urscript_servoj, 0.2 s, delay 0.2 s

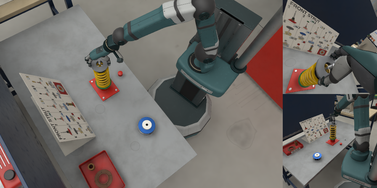R joints 46 13 112 18 0, 448 -376 280, 0 0 -100, 70 -72 0, 76, tips 16 1 125, 21 92 126, 4 92 125. Torso joints 576. Base. Camera 825 138 1372, -33 -21 -92, -64 77 6
servoj([0.7978, 0.2324, 1.9493, 0.3137, 0.0001])
rq_move(54)
set_thumb([0.016, 0.001, 0.125])
set_index([0.021, 0.092, 0.126])
set_middle([0.004, 0.092, 0.125])
set_torso([0.576])
set_base([0.000, 0.000, 0.0000])

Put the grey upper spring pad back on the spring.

servoj([0.7982, 0.2522, 1.9661, 0.2755, -0.0003])
rq_move(85)
set_thumb([0.016, 0.024, 0.124])
set_index([0.021, 0.078, 0.127])
set_middle([0.004, 0.084, 0.124])
set_base([0.000, 0.000, 0.0005])
